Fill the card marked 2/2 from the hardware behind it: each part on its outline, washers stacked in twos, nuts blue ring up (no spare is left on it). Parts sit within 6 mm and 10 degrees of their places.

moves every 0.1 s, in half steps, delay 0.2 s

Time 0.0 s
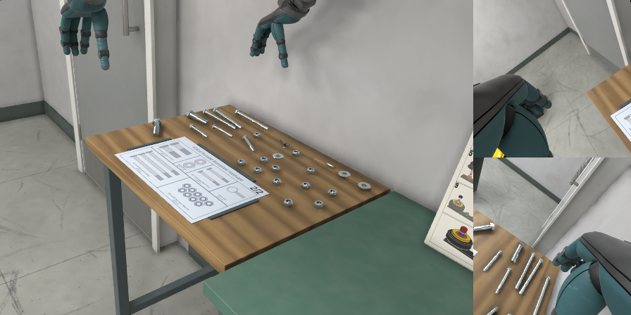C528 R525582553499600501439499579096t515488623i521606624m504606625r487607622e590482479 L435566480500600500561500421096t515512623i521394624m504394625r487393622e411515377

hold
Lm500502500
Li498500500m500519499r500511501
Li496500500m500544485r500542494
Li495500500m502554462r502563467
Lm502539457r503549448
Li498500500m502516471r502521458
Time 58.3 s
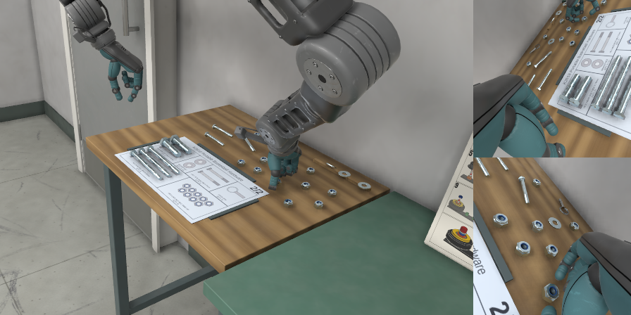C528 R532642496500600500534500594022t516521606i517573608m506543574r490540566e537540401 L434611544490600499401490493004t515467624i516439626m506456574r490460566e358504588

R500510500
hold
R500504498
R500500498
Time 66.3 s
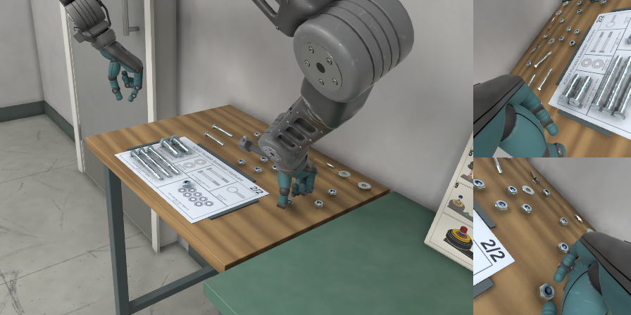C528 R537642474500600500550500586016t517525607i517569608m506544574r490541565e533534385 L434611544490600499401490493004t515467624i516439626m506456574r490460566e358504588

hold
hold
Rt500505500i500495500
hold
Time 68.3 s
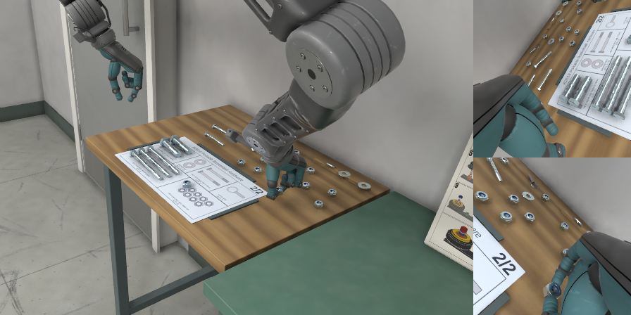C528 R525636476500600500565500576006t518531606i518561608m506544565r490542557e530535383 L434611544490600499401490493004t515467624i516439626m506456574r490460566e358504588

R410500514500538500500e448558523
R410500514500538498500e444558527
R412500514500538498500m500501499
R412500514500536500500
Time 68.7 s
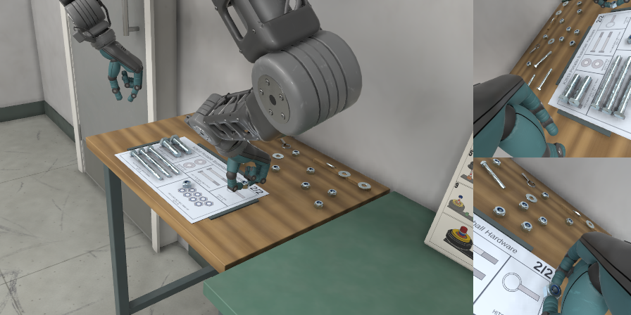C528 R508636478500600500582500557006t518531606i518561608m506544563r490543556e520548388 L434611544490600499401490493004t515467624i516439626m506456574r490460566e358504588

R412500514500536500500
R412500516500538500500
R414502514500536500500
R430506511498530500500e437532537
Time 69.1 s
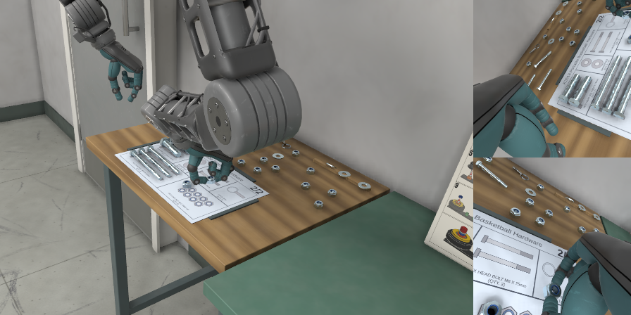C528 R489636481500600501595500531006t518531606i518561608m506545563r490543556e504559395 L434611544490600499401490493004t515467624i516439626m506456574r490460566e358504588

R452512507498522500500
R476508504500512500500
hold
hold
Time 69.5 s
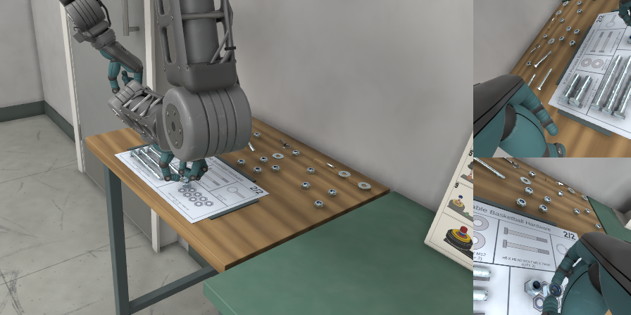C528 R478638483500600500599500514006t518531606i518561608m506545563r490543556e493564401 L434611544490600499401490493004t515467624i516439626m506456574r490460566e358504588

hold
R502514498500500500500
R502526494
R500526496
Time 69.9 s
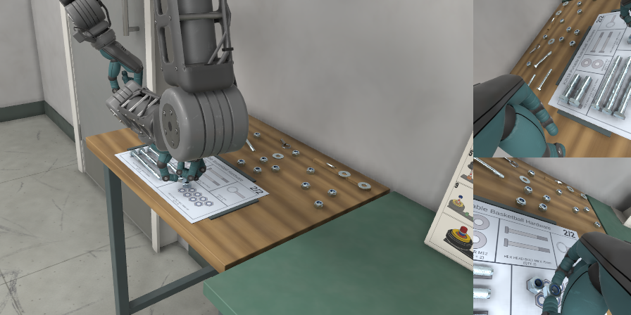C528 R478639483500600500599500514006t518531606i518561608m506545563r490543556e493564401 L434611544490600499401490493004t515467624i516439626m506456574r490460566e358504588

R500522498
R500514500
hold
hold
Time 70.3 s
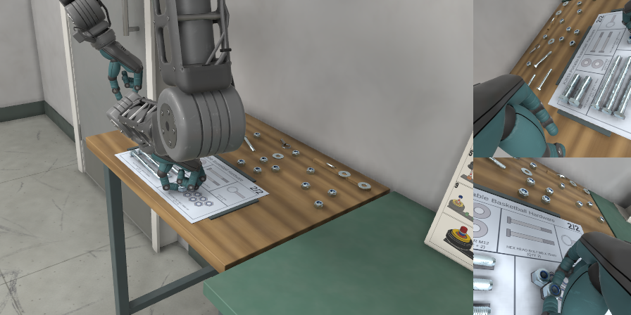C528 R478644482500600500599500514006t518531606i518561608m506545563r490543556e492565402 L434611544490600499401490493004t515467624i516439626m506456574r490460566e358504588

hold
Rt500502499i501496499
R500498500t499500500i500499500
R500496500t500498500i500502500
R500494500t500495500i499504499
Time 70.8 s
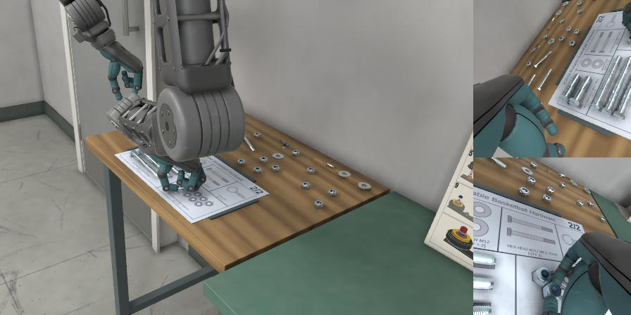C528 R478643482500600500599500514007t518531607i518562608m506545563r490543556e492565402 L434611544490600499401490493004t515467624i516439626m506456574r490460566e358504588

R502480500t500493500i499507499m500499503r500499502
R510466498500498500500m500499506r500499505
R542468491500490500500t500498500m500500506r500499505e544484477
R578476485500480500500m500500506r500499506
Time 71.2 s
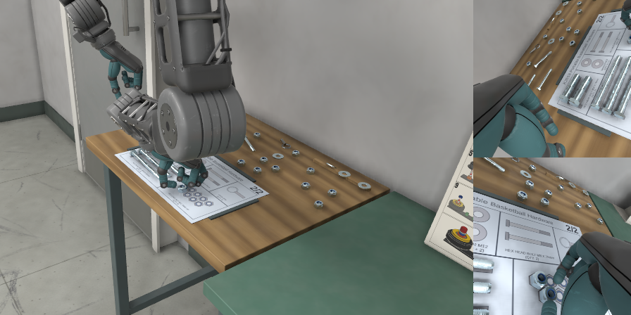C528 R479638482499600500599501516017t518524607i517569607m506544567r490542559e493564400 L433611544490600499401490493004t515467624i516439626m506456574r490460566e358504588

R602486482500474500500t499501500m500500506r500499505
R606496480500474500500r500499504
R606500480500474500500
R608500478500474500500e573442465
